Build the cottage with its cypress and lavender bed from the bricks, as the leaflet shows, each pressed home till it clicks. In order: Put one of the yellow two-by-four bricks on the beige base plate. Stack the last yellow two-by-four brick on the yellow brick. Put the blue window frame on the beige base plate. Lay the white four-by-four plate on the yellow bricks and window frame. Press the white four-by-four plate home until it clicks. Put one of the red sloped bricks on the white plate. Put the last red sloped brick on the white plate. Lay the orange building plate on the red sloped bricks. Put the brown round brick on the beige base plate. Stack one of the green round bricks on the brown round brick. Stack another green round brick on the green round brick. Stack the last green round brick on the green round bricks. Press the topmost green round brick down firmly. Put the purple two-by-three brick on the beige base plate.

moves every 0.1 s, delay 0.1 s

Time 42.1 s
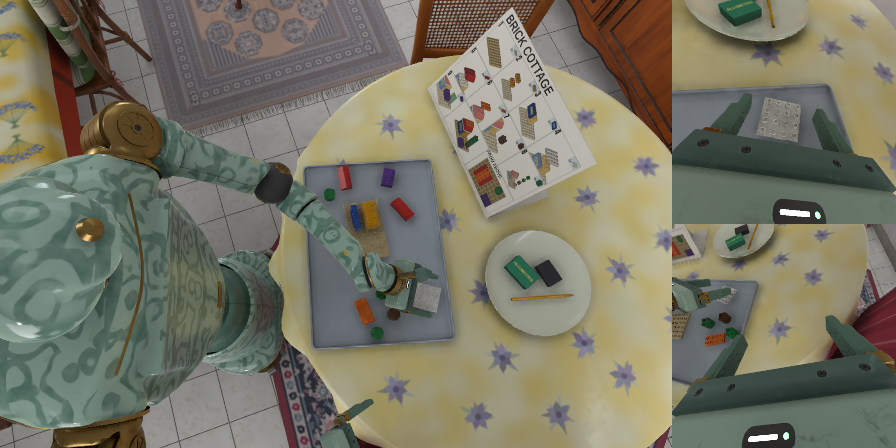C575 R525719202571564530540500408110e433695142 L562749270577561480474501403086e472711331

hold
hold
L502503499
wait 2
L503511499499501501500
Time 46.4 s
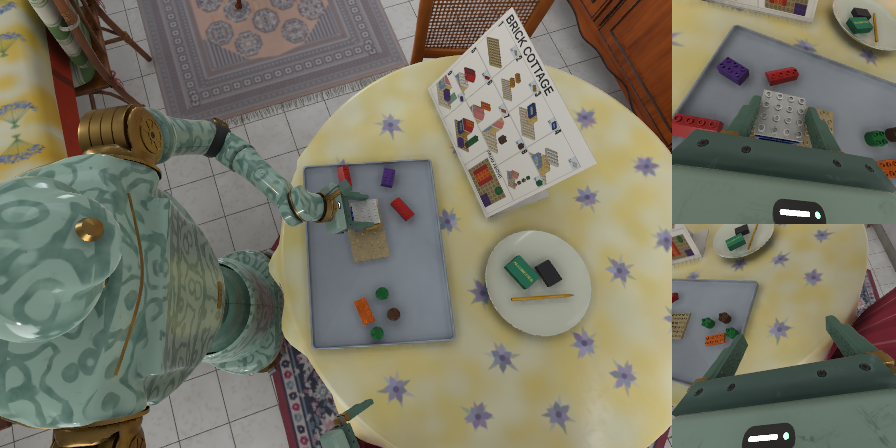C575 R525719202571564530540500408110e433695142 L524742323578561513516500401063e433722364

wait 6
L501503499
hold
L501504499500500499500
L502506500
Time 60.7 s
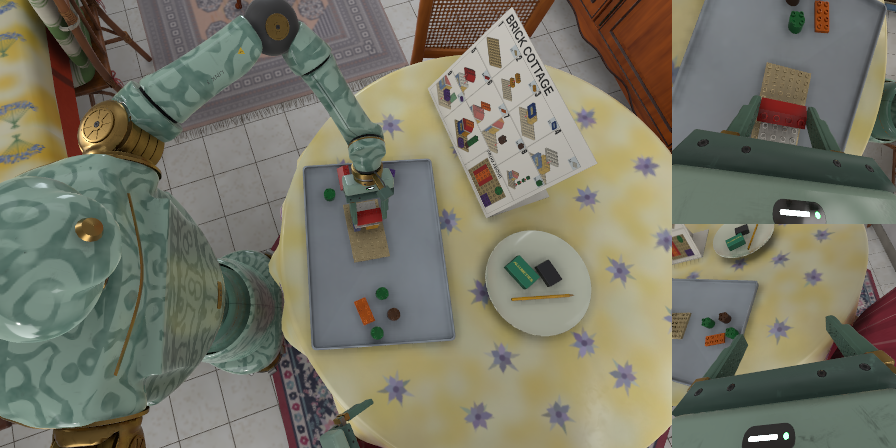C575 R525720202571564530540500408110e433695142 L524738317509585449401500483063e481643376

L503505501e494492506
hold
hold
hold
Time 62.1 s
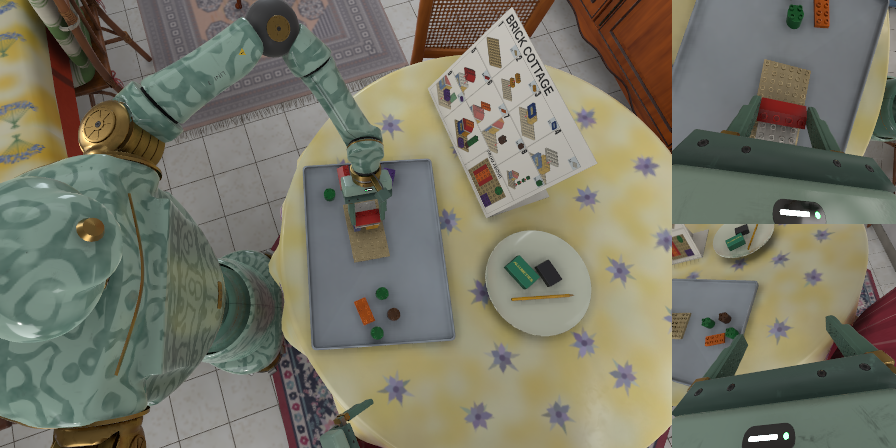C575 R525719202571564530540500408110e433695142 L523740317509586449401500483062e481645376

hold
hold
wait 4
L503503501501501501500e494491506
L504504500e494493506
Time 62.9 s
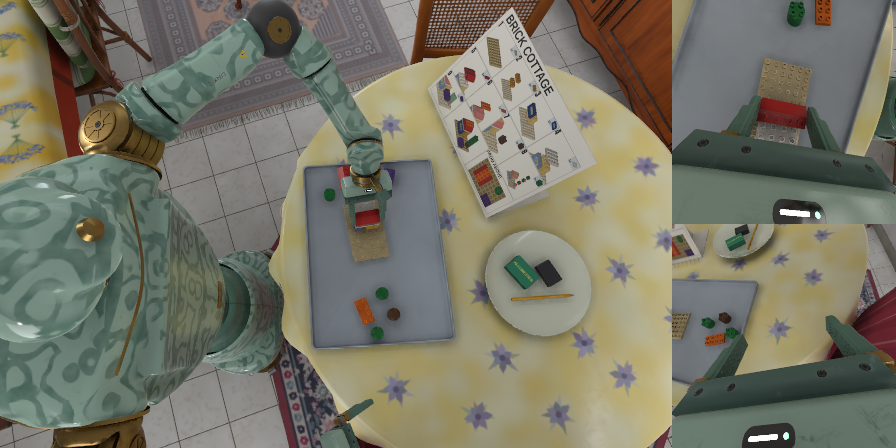C575 R525719202571564530540500408110e433695142 L523740317509586450401501483062e481645375

L504506500e494493506
L503508501e494495507
L502510502e494495507
L502511501e495495506
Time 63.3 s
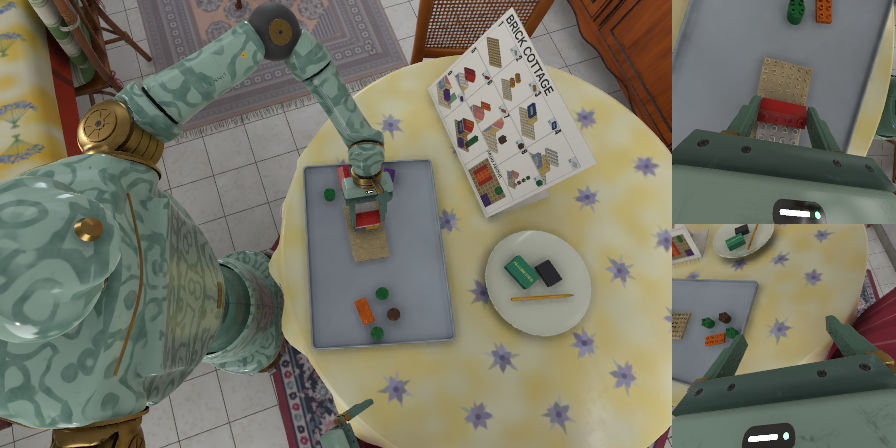C575 R525719202571564530540500408110e433695143 L524742317508587451401500484062e481648376

L503516501501500500500e497498504
L503521501502500500500e498500503
L502522501
L502522501
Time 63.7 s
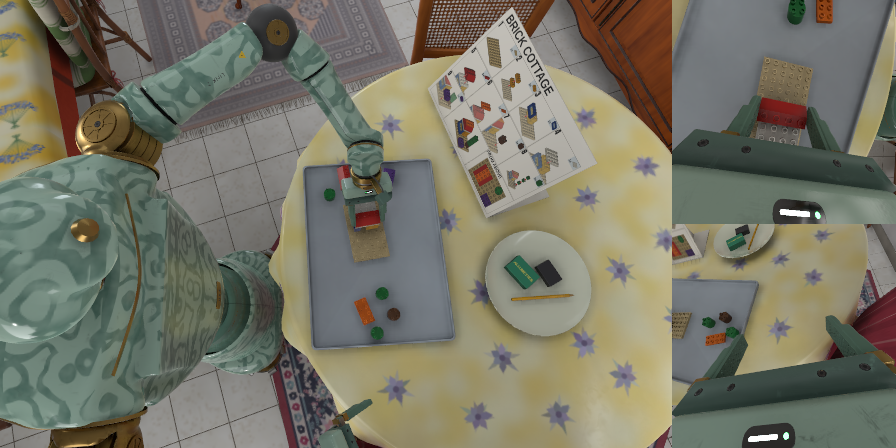C575 R525719202571564530540500408110e433695142 L524742317509587451401501484063e481650377

hold
hold
hold
L503512501501500501500
L503503501e492488508
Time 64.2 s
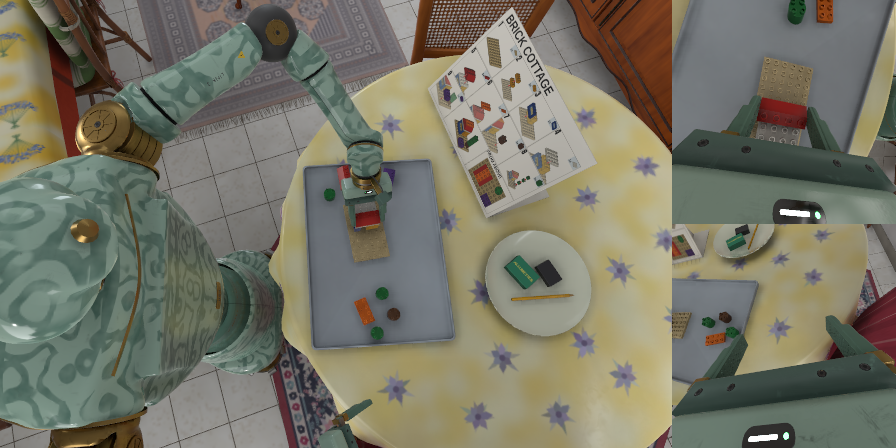C575 R525719202571564530540500408110e433695142 L524742317509586451401501484062e481650377

L503500501e491491510
L502499501
hold
hold
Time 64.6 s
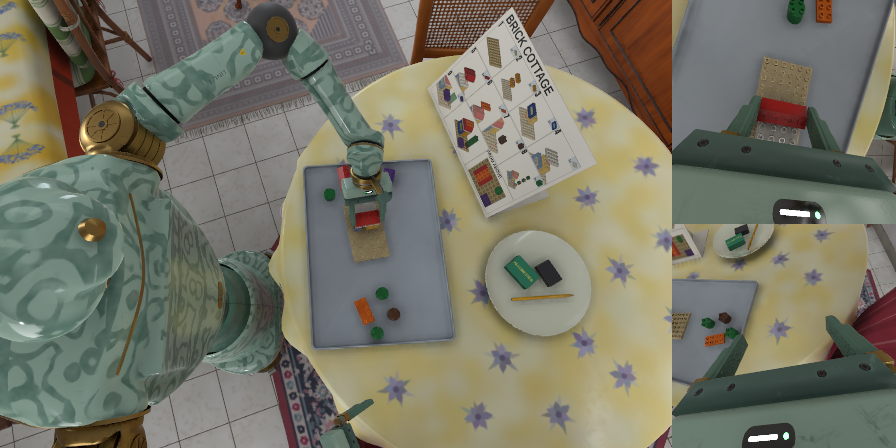C575 R525719202571564530539500408110e433695142 L523741317508587451401500484062e480650379

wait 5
L504503502
L504504502500499501500e492493508
L504505502e491497510
L503506502500500500500
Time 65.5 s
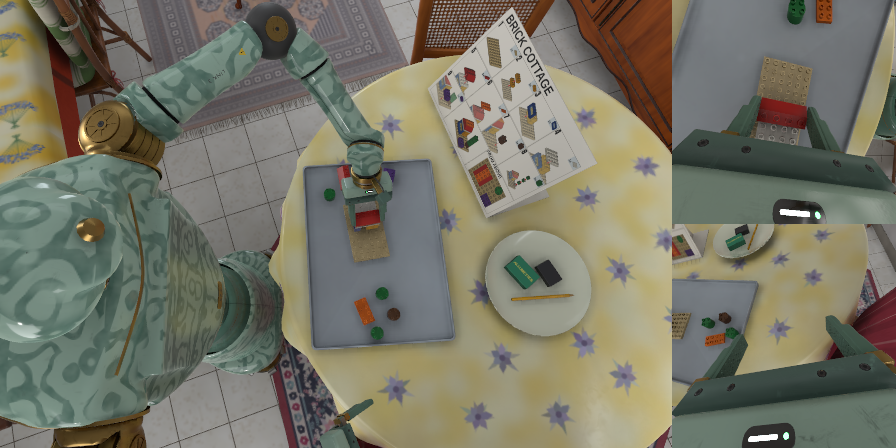C575 R525719202571564530540500408110e433694142 L523742317508587451401499483062e479651379

L502509501
L503512501e494499507
L503517501e495501505
L503522500e497503503
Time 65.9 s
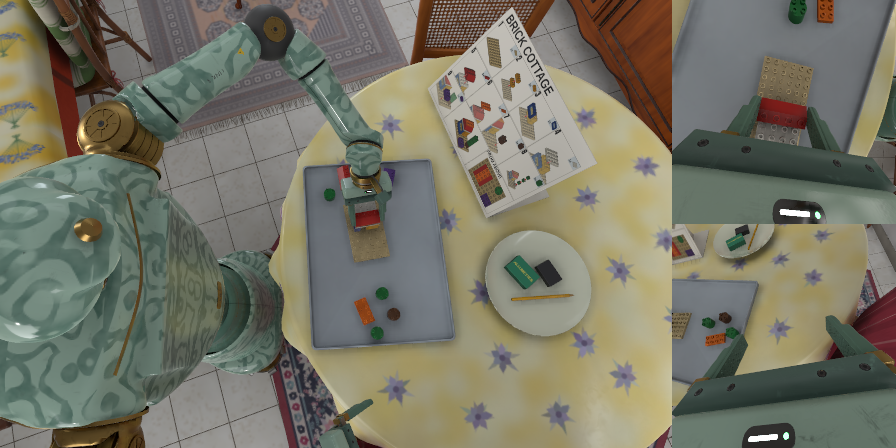C575 R525719202571564530540500408110e433695142 L524742317509586450401501483062e478653380

L503523500e499500501
L502519501502500502500e498497503
hold
hold
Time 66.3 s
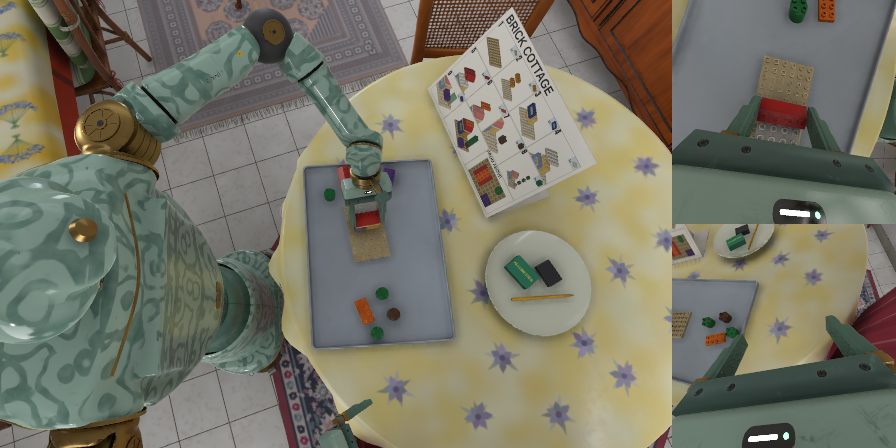C575 R525719202571564530540500408110e433695143 L524743317509586450401501483063e478655380

hold
R505503501 L505504501500500500500
hold
L505504501
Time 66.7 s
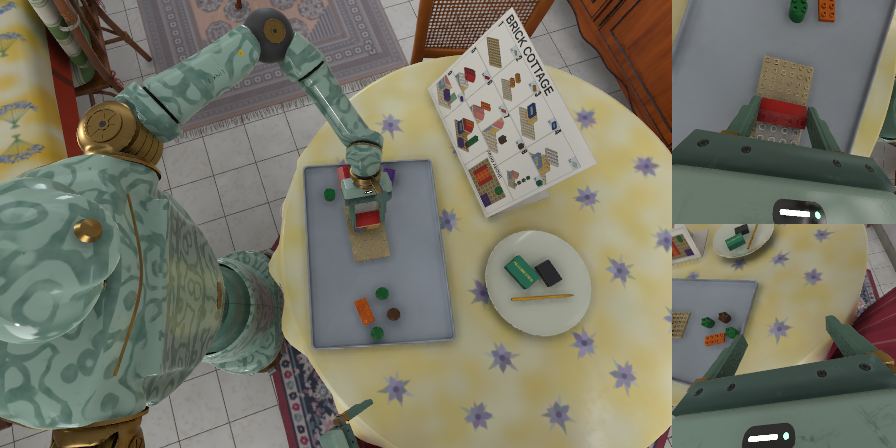C575 R525720202571564530539500408110e433695142 L524743317509586450401501483062e478655381

hold
hold
hold
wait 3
L503504502500500501510
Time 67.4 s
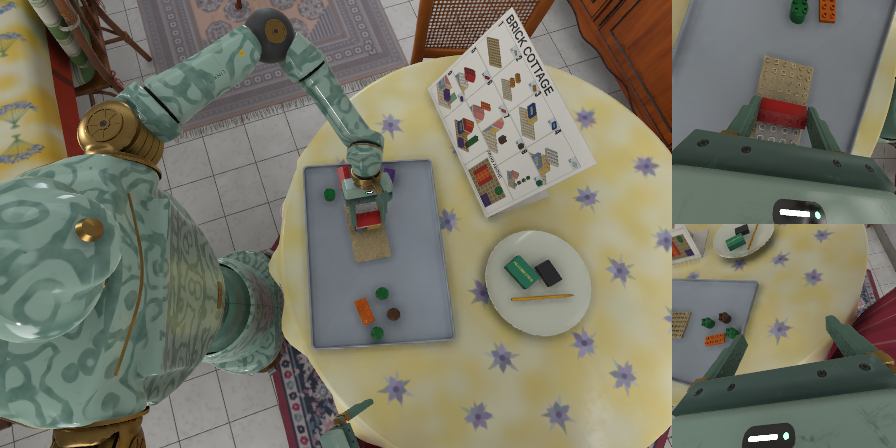C575 R525719202571564530540500408110e433695142 L524743317509586450401501483062e478655381

hold
L503504502500500500500
hold
hold
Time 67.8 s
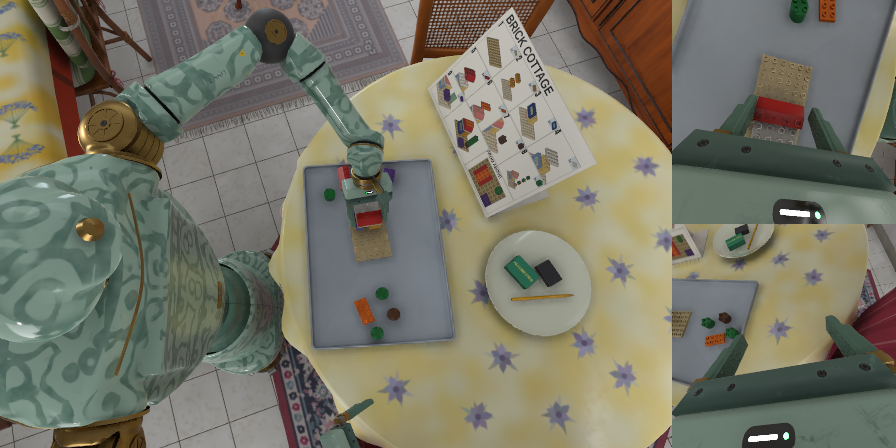C575 R525719202571564530540500408110e433695142 L524744317509586450401500483073e478656381

hold
L504494501499499500500
L504486501497497499500e483490518
L503485502493494498500e476495524
L503489504489490498500e472498526
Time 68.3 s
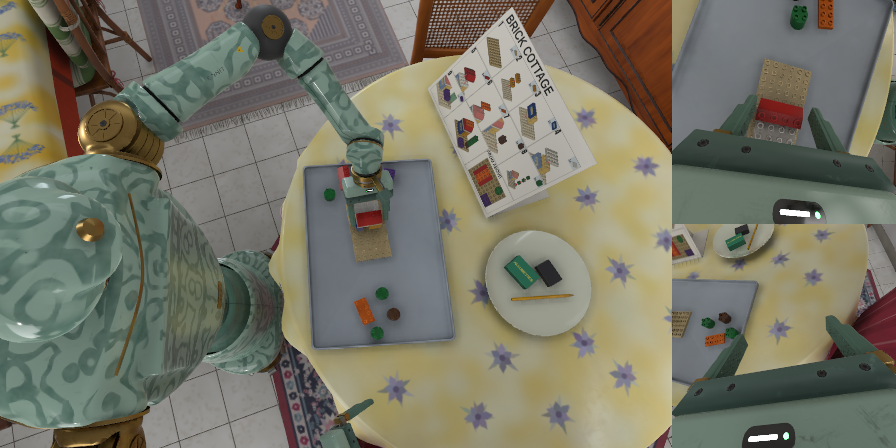C575 R525719202571564530540500408110e433695143 L524740317511585448402501481072e476655383

L503492506488487497500
L502495508488486496513
L501497510489486496500
L501499512490485496500
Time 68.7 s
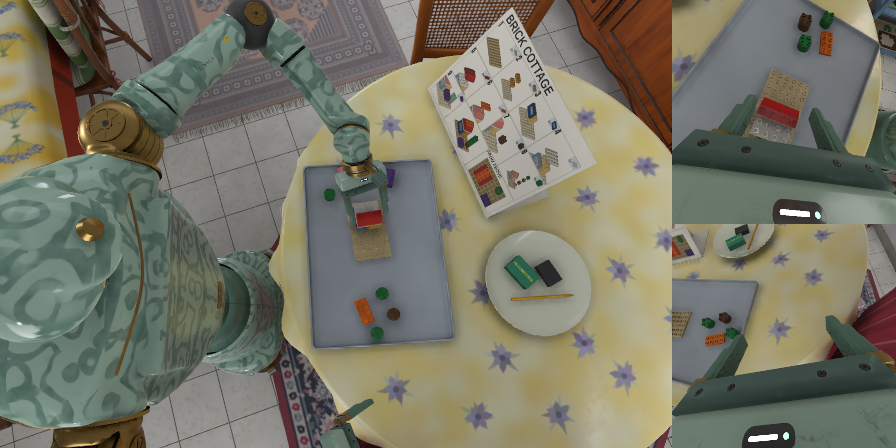C575 R525719202571564530540500408110e433695142 L524735319525574438407501464086e467658391

L501501513491485495500
L501503514492485495500
L500504516493484495500
L499504516493484495500
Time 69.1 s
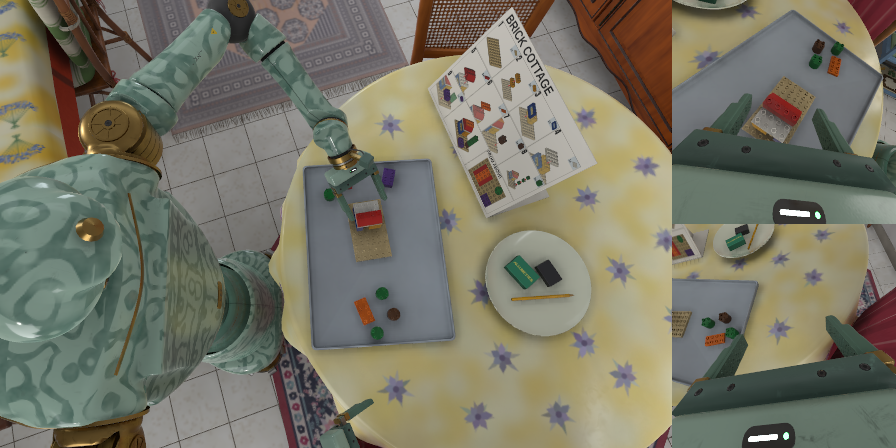C575 R525719202571564530540500408110e433695142 L523734323544563436418500443085e457661397

L499504517494484495500e484486509
L498505517495483495500e482492509
L497507519497482496500e480497509
L496508519498482497500e478503509
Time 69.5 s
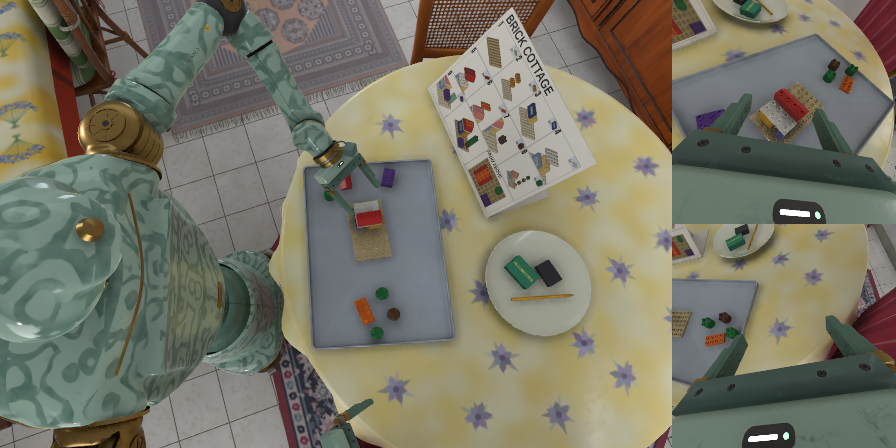C575 R525719202571564530540500408110e433695142 L521734329564553444434500425085e453659399

L496508518499482497500e477507509
L496509519500482498500e477509508
L496510519500482500500e478509507
L494511519500482502500e480509506
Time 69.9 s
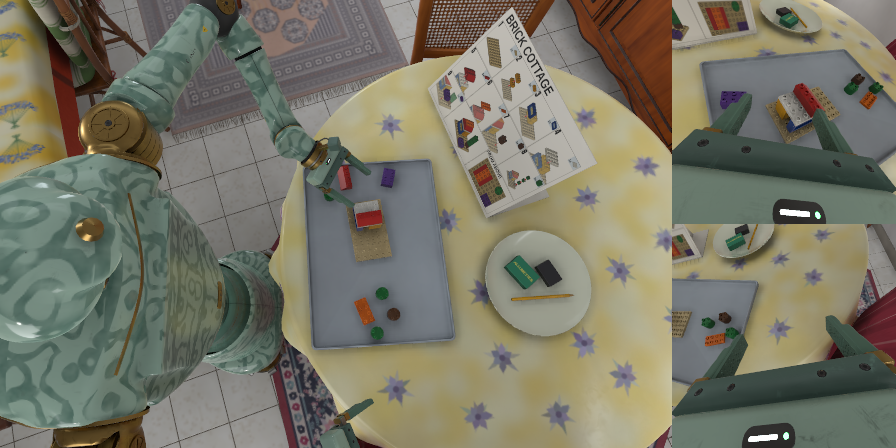C575 R525719202571564530540500408110e433695143 L519736337579549462457500410085e449662401

L494511518501482503500e482509505
L494512517501482504500e485509504
L494512517501482505500e487508503
L494513515501483506500
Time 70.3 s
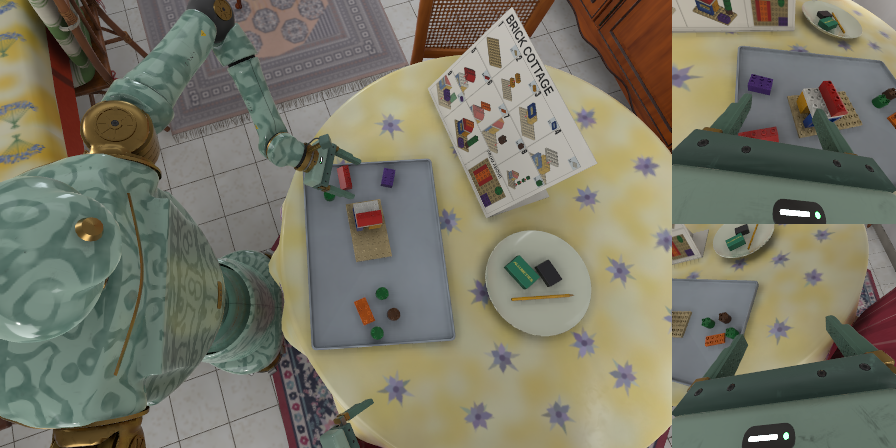C575 R525719202571564530540500408110e433695143 L516740345584552485483500401085e446667401

L494513514500483508500
L495513512500484508500
L497511508500488507500
L498509504500492506500
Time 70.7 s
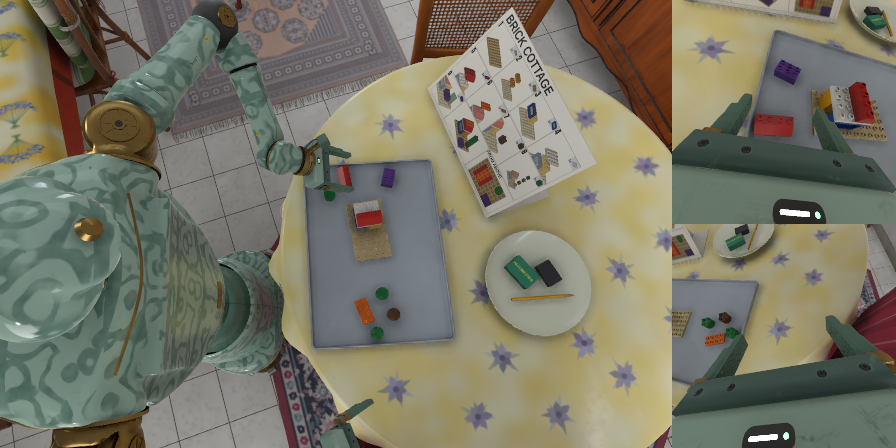C575 R525719202571564530540500408110e433695143 L513744351580560506508500400085e448670400

L499506502499495505500
L500504501499497503500
hold
hold
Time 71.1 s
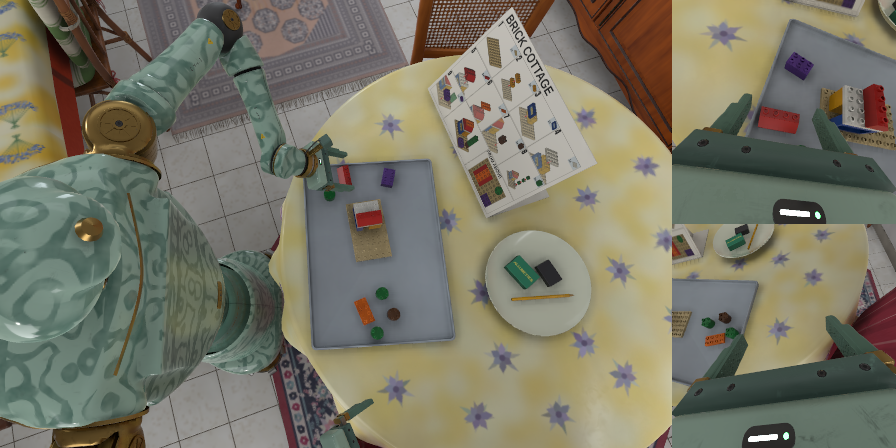C575 R525719202571564530540500408110e433695143 L512746352575565513517500401085e450671399

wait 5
L501503500
hold
hold
hold
L502511501501501501500
L503518501
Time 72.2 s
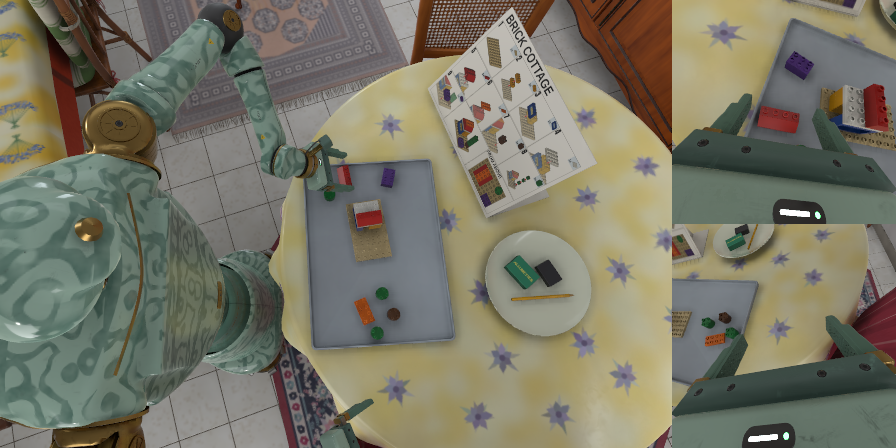C575 R525719202571564530540500408110e433695143 L512746352574566513517500402085e450671399

L503519501
L502516501
L501511500
L501506501500500500460
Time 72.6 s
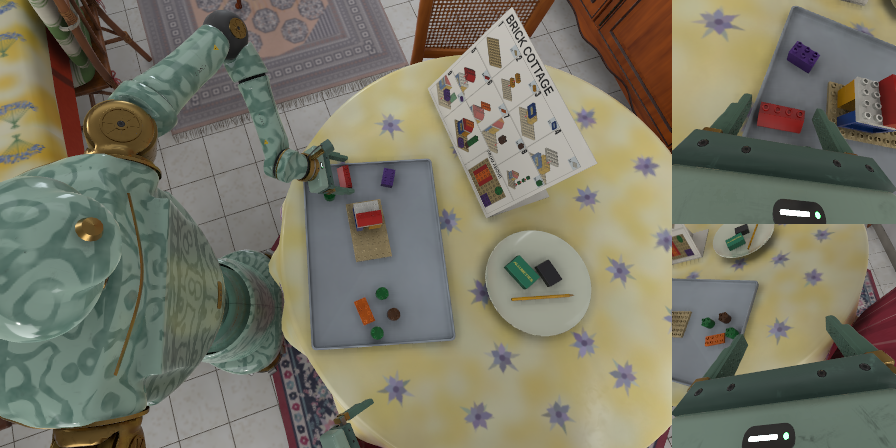C575 R525719202571564530540500408110e433695143 L513753352574566513516501401085e452674397

L500503500500500500460
L499502500500500500460
L500501500500501500490
L501502501500501500490
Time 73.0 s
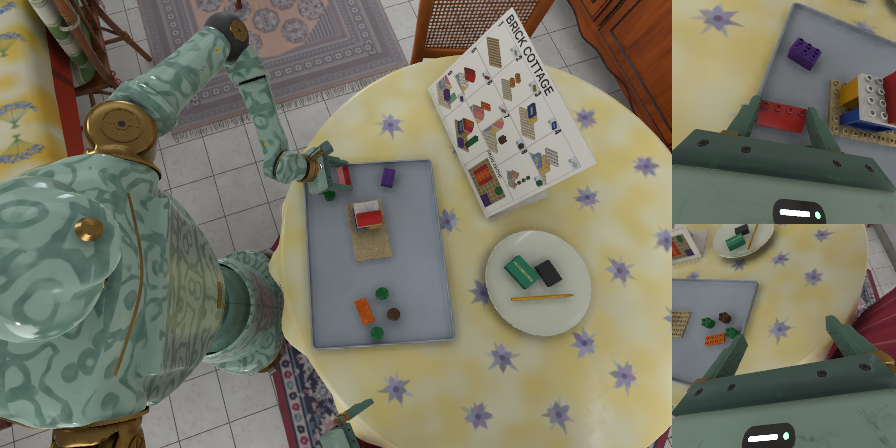C575 R525719202571564530540500408110e433695143 L512754352574566513517500401062e452675397

L501502501500500500490
hold
hold
hold
L502493499500502500500
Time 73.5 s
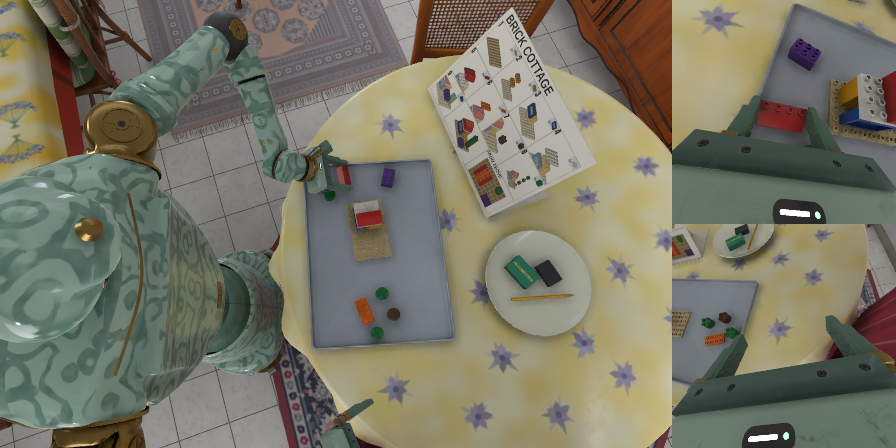C575 R525719202571564530540500408110e433695143 L512754352575565512516500401062e451675397

L502483498500506500500
L504480495500512501500
L506482492500517500500
L507486490500519500500
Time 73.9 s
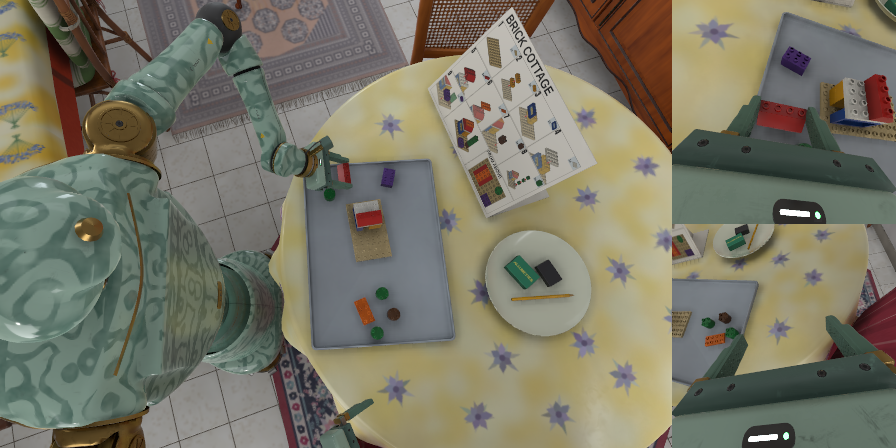C575 R525719202571564530540500408110e433695143 L513747351575566506507501400062e448670400

L507489489500519500500
L508490488499519500500
L508491488499519500500
L508493488500519501500
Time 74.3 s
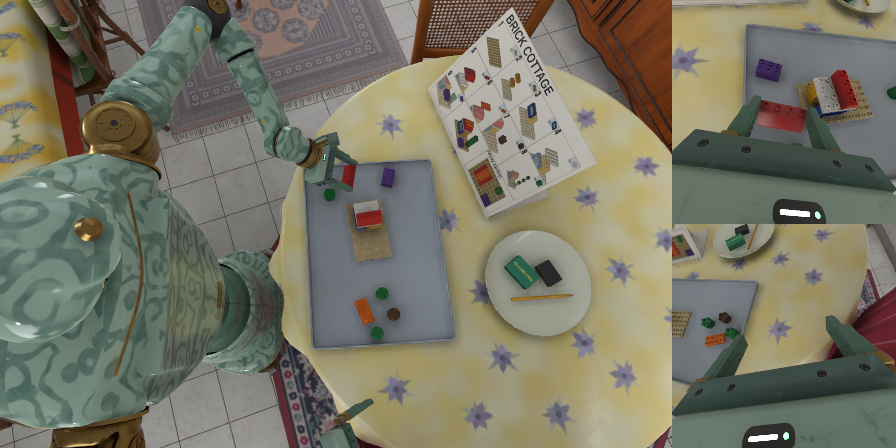C575 R525719202571564530540500408110e433695143 L515741346574566484479500402062e444664402

L508494488500519501500
L507495488500519500500
L506497488500519500500e492489504
L507497487499520500500
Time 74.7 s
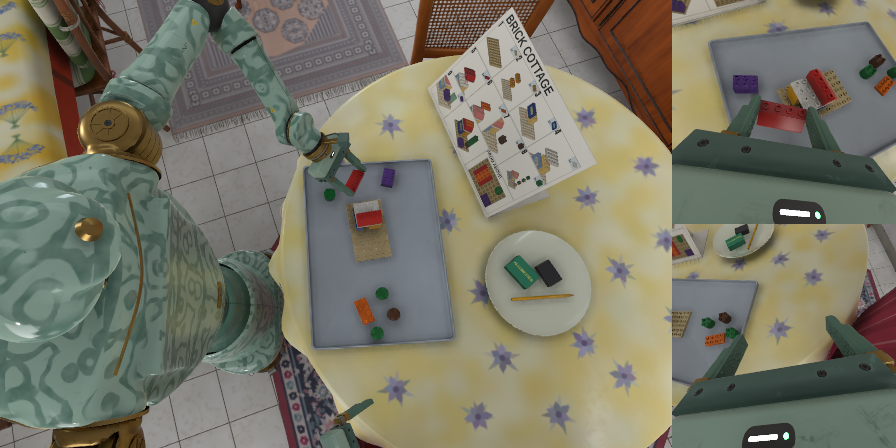C575 R525719202571564530540500408110e433695143 L518737340566566464452501412062e446660403

L507498487499520501500
L507498488500519500500
L508499489500518500500
L507500489500519500500e509484495
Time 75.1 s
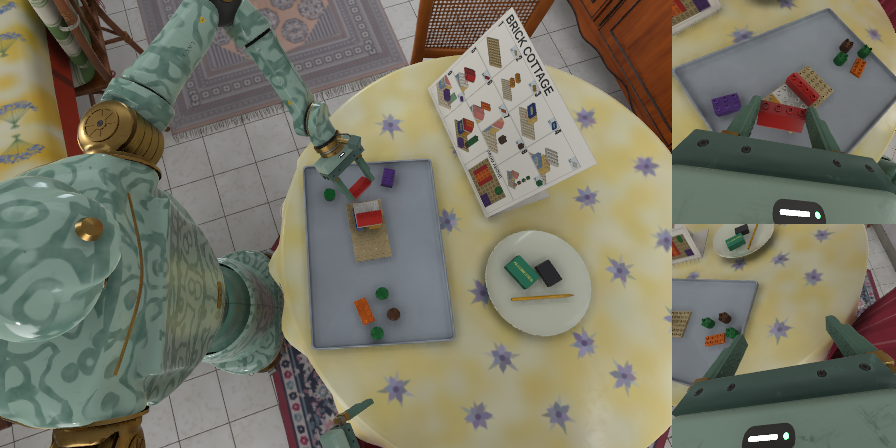C575 R525719202571564530539500408110e433695143 L520735335553566446428500430062e454653399

L506501490500519501500e503492498
L505502491500519501500e500497500
L505502492500519500500e503499498
L505504492500519500500e503502498
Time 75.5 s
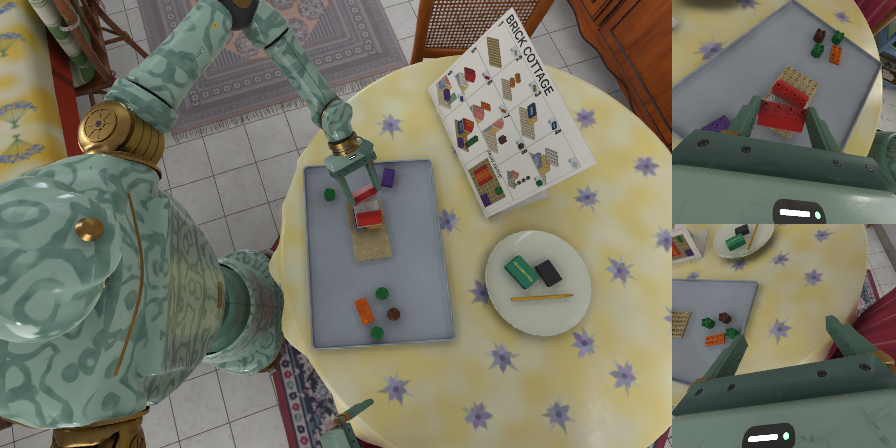C575 R525719202571564530540500408110e433695143 L522734330535566433412499453062e462651394

L504505493500518500500e500505500
L502508496500515500500e499506501
L502510499500510500500e496503503
L502509500500505500500e492501506
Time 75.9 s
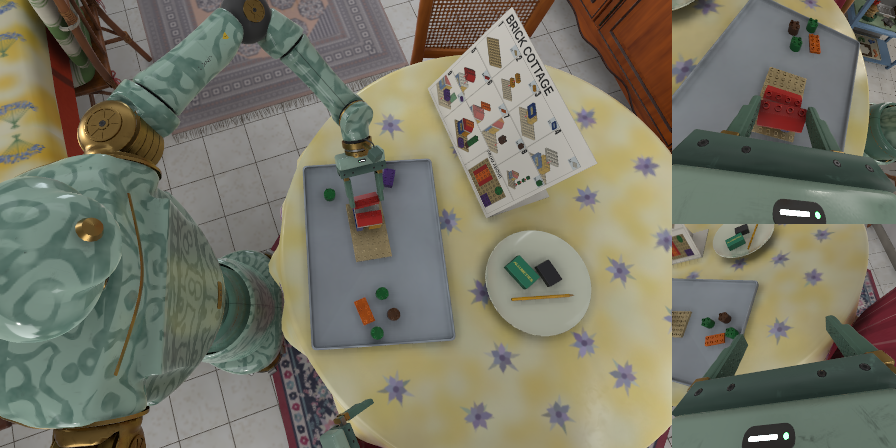C575 R525720202571564530540500408110e433695143 L523735327516566427402499478062e467656391

L502508501e488499509
L502506502
L503504502501500500500
hold
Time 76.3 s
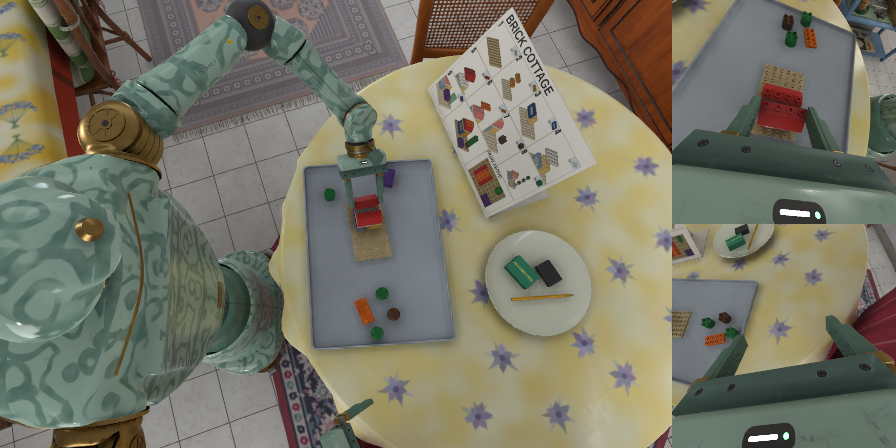C575 R525719202571564530540500408110e433695143 L522738327513566426402500482062e468659390

hold
L504505497500502500500
L506508494501503499500
L506507496
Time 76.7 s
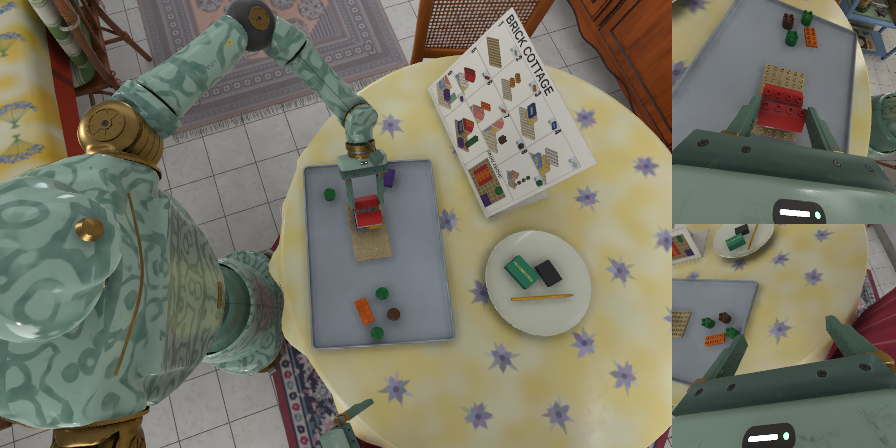C575 R525719202571564530540500408110e433695143 L523738326512566426401500483062e469659389

hold
hold
hold
hold
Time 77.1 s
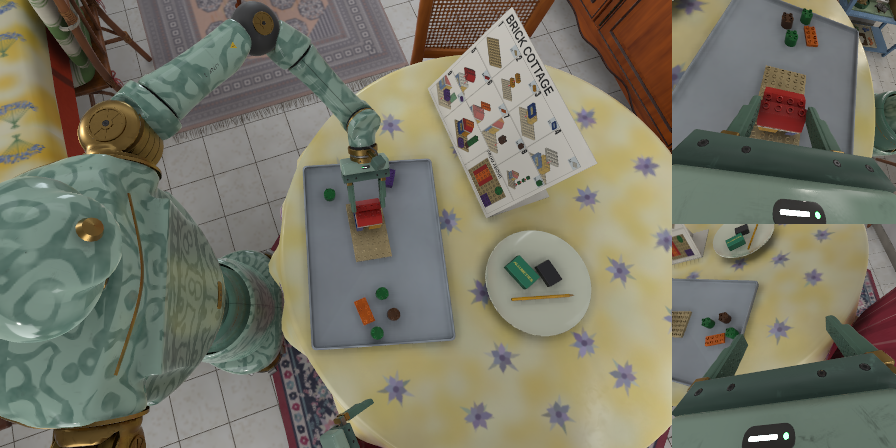C575 R525719202571564530540500408110e433695143 L524739324512567426401501485062e470659388

hold
L502503501
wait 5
L503503503
hold
L503503502
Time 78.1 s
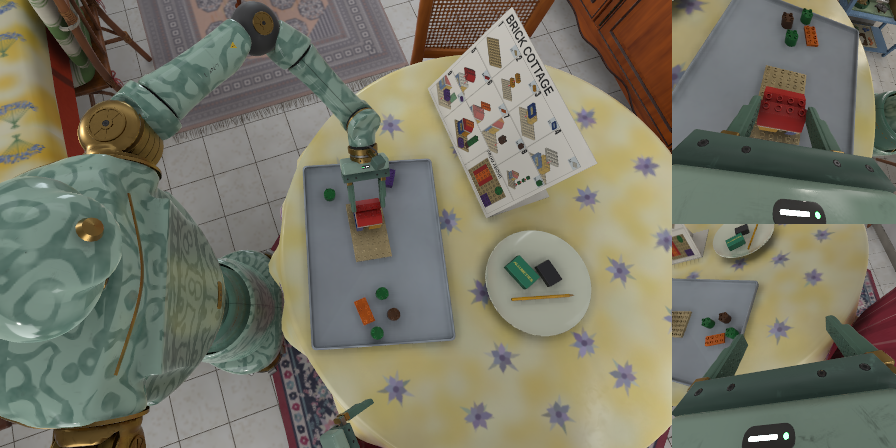C575 R525719202571564530540500408110e433695143 L524739325512567426401501485062e470659388

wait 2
L503503500500500501500
L503504499
L502506499
L502508500
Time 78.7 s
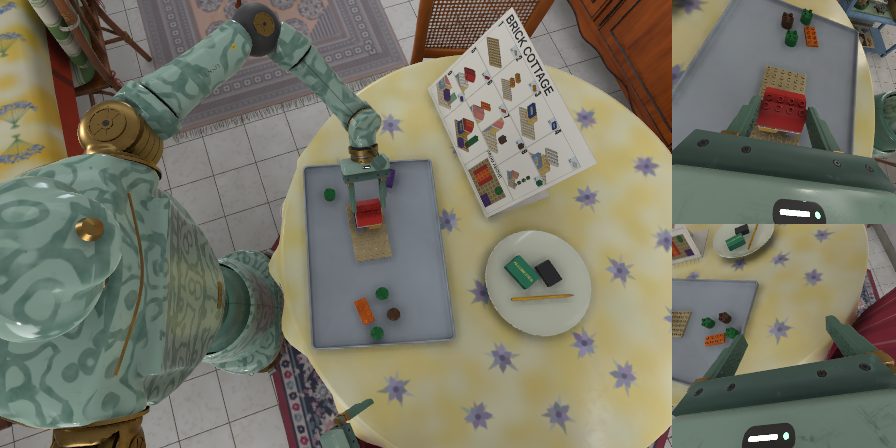C575 R525719202571564530540500408110e433695143 L524739324512567426401500485062e471660388

L502509501
L502511501501499501500
L502515501502499501500
L502518501502500501500
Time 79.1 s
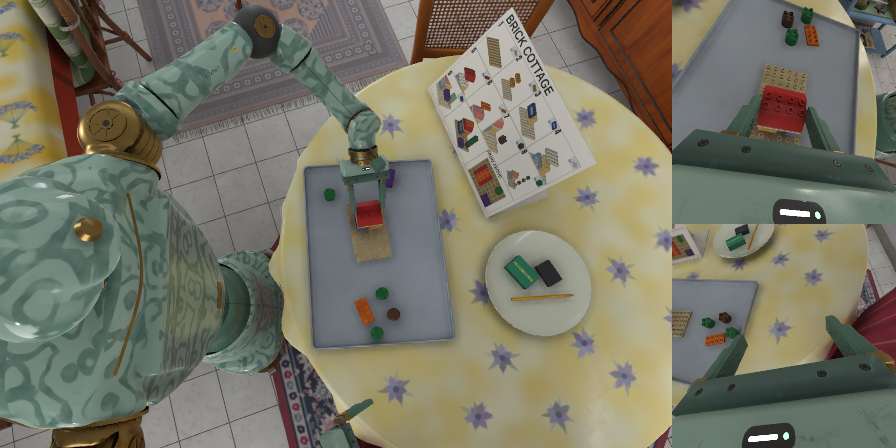C575 R525719202571564530540500408110e433695143 L524741324512567426401501484062e471661387

L502517501502500501500
L502516501
R505503501
hold
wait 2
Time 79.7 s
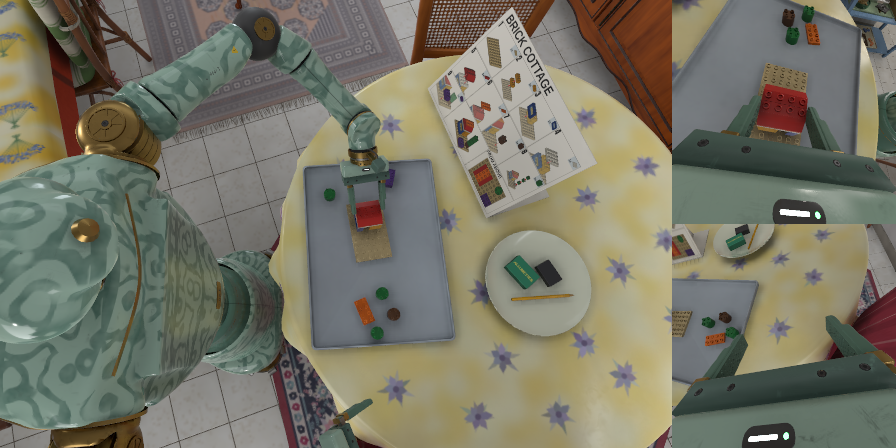C575 R525720202571564530540500408110e433695143 L524742324512567426401500484062e471662387

L502510501501500501500
L502504501
L502503501
L503503501500500501510
hold
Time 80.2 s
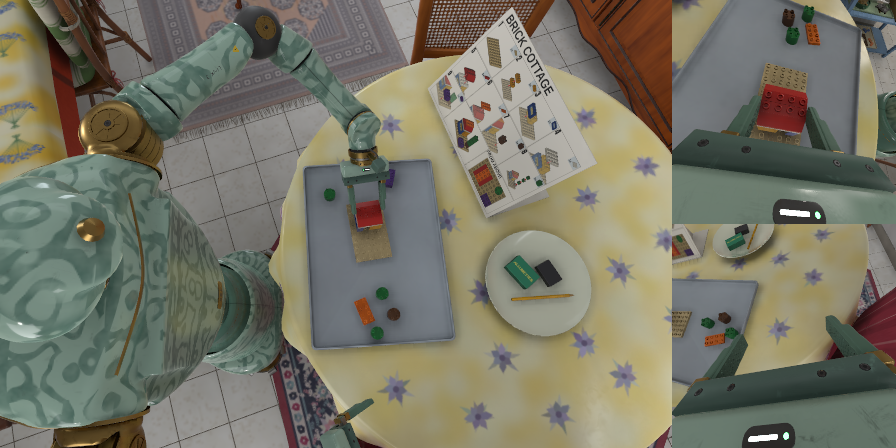C575 R526720202571564530539500408110e433695143 L524741324512567426401500484062e471661387

hold
hold
hold
hold
L502492498e484488514
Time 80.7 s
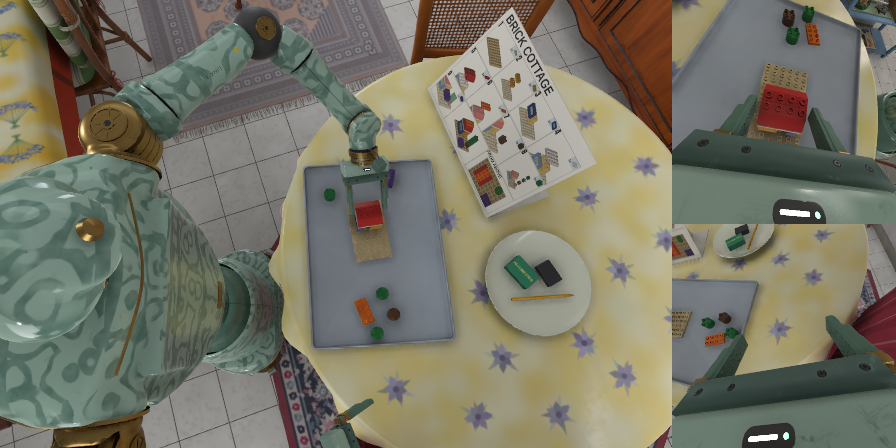C575 R525720202571564530540500408110e433695143 L524742324512567426401500484072e471661387

L502482491500499500500e485484514
L502485475500496500500
L502495457499495500500
L502502449499495500500
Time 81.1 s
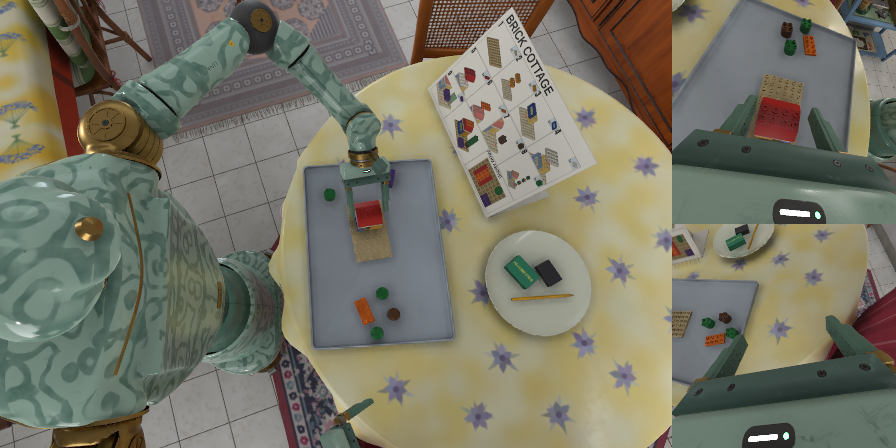C575 R525719202571564530540500408110e433695143 L524735316515566427402500481072e472658386

L501507448499495500469
L501510449499495500500
L501512449499496500500
L502514449500496500500
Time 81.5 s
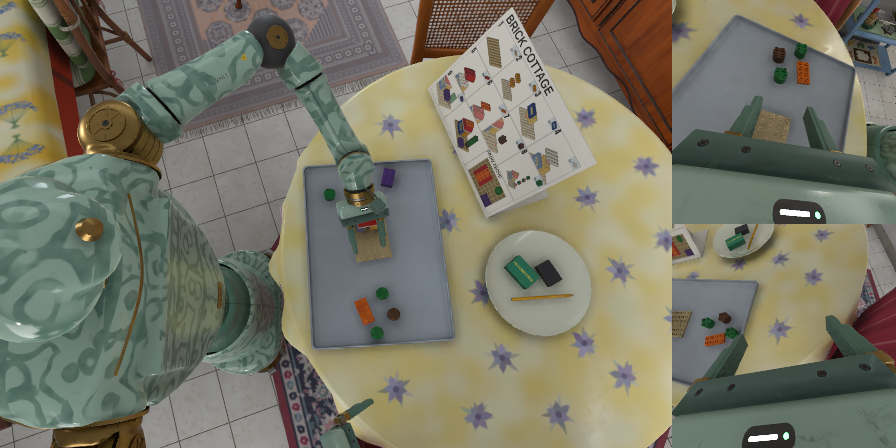C575 R525720202571564530539500408110e433695143 L523737295519565427403500474043e479659379

L502516449500495500500
L501518450499495500500
L501520452499495500500
L502519462499496500500
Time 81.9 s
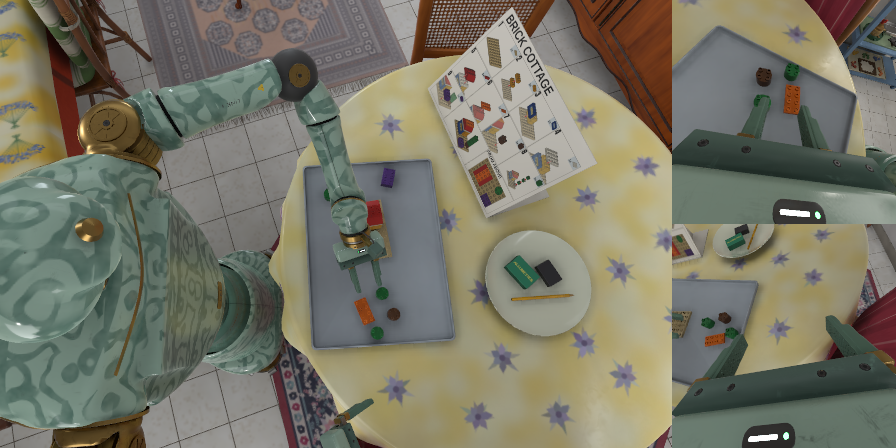C575 R525720202571564530539500408110e433695143 L523742273524564427405499468041e489662362

L502518474500497500500
L503514486500498499500
L503510494
L503506499
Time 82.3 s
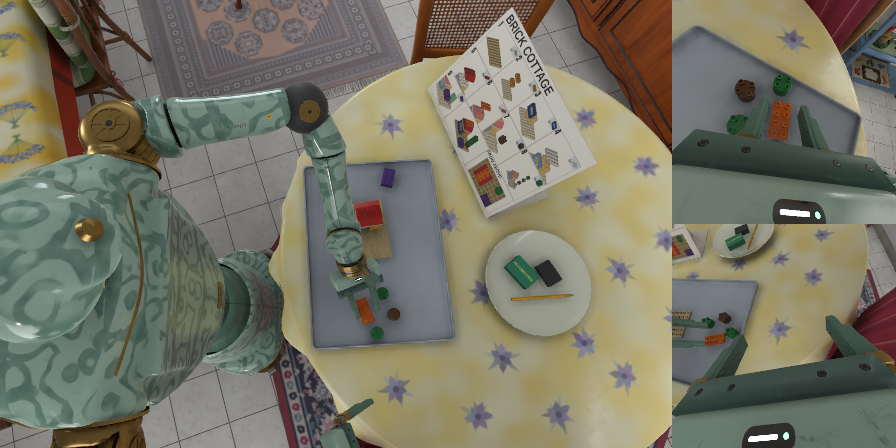C575 R525720202571564530540500408110e433695143 L522748260528564428407499464041e493667350

hold
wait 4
L502502499
L502502498
hold
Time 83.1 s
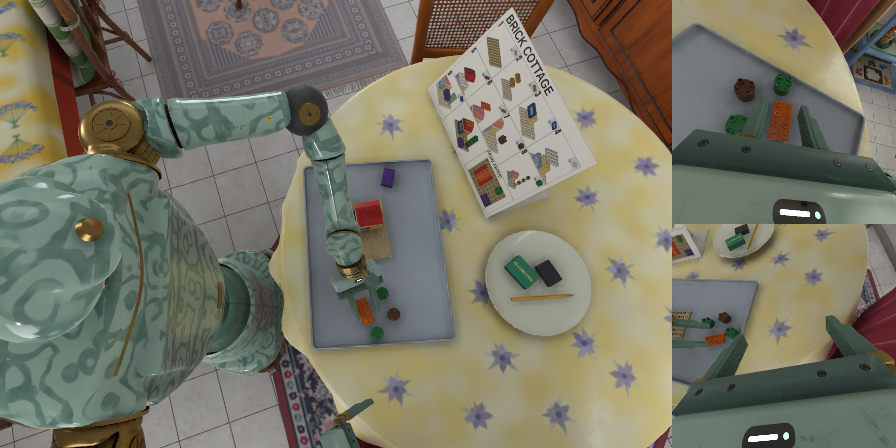C575 R525720202571564530540500408110e433695143 L523749260528564428407500463041e493668350

hold
hold
L502511499500499500500
L501518499499499500500
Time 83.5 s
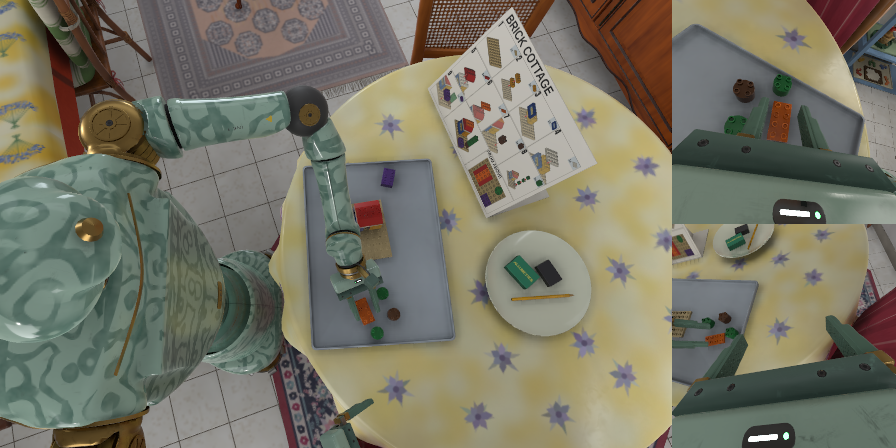C575 R525720202571564530540500408110e433695143 L523749260528564428407500463041e493668350

L501519500
L502515500
L502510499
L503506499500500500460
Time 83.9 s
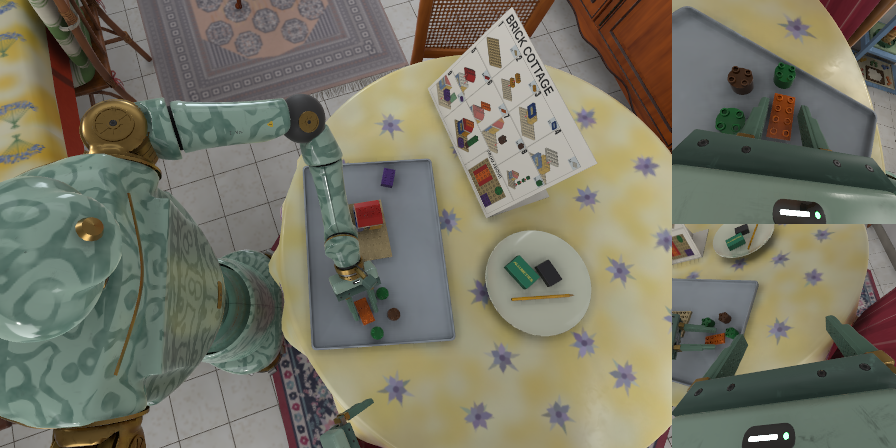C575 R525720202571564530540500408110e433695143 L522756260529563428407500462041e491675350

L502504501
L502502502
L502502501
hold
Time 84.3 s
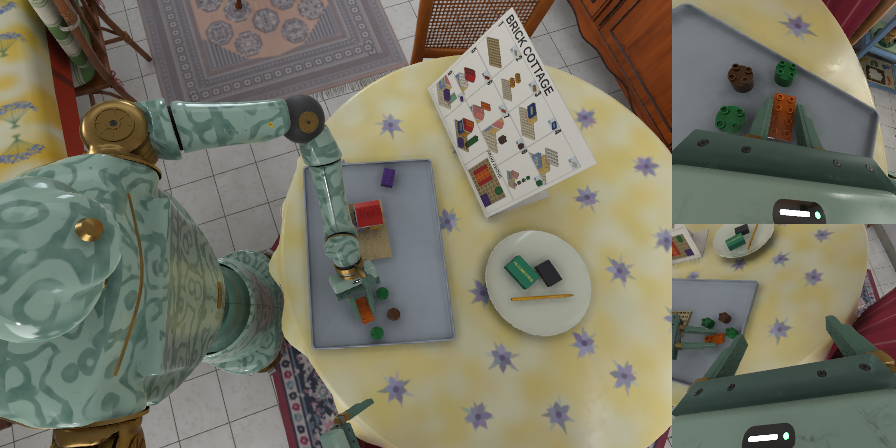C575 R525720202571564530540500408110e433695143 L522756260529563428407500462031e491676350

hold
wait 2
L503490501500498500500
L503478503500495500500
L504474511500489500500e505461509
